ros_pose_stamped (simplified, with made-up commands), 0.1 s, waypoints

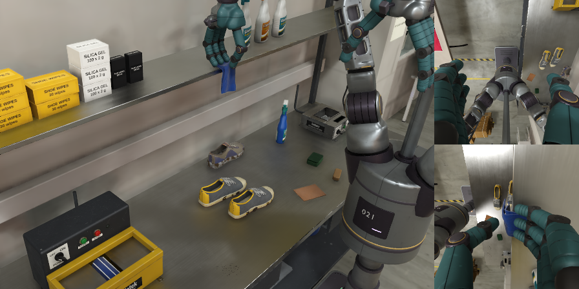R 310 -698 736, 0 6 -100, -1 -100 -6, 37, tips 0 -34 232, 37 31 235, 0 31 235, -37 31 234. L 453 -4 958, 0 0 -100, 0 -100 0, 202, tips 0 120 232, 37 -117 234, 0 -117 234, -37 -117 234. Camera 1593 406 1373, -64 -56 -53, -68 73 5
right_pose: {position: {x: 0.3095, y: -0.6975, z: 0.7359}, orientation: {x: -1.000, y: 0.003, z: 0.000, w: 0.029}}
right_gripper: {position: 0.0367}
right_thumb: {thumb_x: 0.0000, thumb_y: -0.0338, thumb_z: 0.2319}
right_index: {index_x: 0.0368, index_y: 0.0312, index_z: 0.2346}
right_middle: {middle_x: 0.0000, middle_y: 0.0312, middle_z: 0.2347}
right_ring: {ring_x: -0.0368, ring_y: 0.0309, ring_z: 0.2343}
left_pose: {position: {x: 0.4533, y: -0.0039, z: 0.9580}, orientation: {x: -1.000, y: 0.000, z: 0.001, w: 0.001}}
left_gripper: {position: 0.2017}
left_thumb: {thumb_x: 0.0000, thumb_y: 0.1196, thumb_z: 0.2318}
left_index: {index_x: 0.0368, index_y: -0.1169, index_z: 0.2345}
left_middle: {middle_x: 0.0000, middle_y: -0.1169, middle_z: 0.2345}
left_ring: {ring_x: -0.0368, ring_y: -0.1169, ring_z: 0.2345}

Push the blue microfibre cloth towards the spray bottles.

right_pose: {position: {x: 0.3095, y: -0.6967, z: 0.7336}, orientation: {x: -1.000, y: 0.004, z: -0.002, w: 0.029}}
right_gripper: {position: 0.0378}
right_thumb: {thumb_x: 0.0000, thumb_y: -0.0341, thumb_z: 0.2318}
right_index: {index_x: 0.0369, index_y: 0.0311, index_z: 0.2347}
right_middle: {middle_x: 0.0000, middle_y: 0.0320, middle_z: 0.2355}
right_ring: {ring_x: -0.0369, ring_y: 0.0310, ring_z: 0.2344}
left_pose: {position: {x: 0.4536, y: -0.0037, z: 0.9579}, orientation: {x: -1.000, y: 0.000, z: 0.001, w: 0.000}}
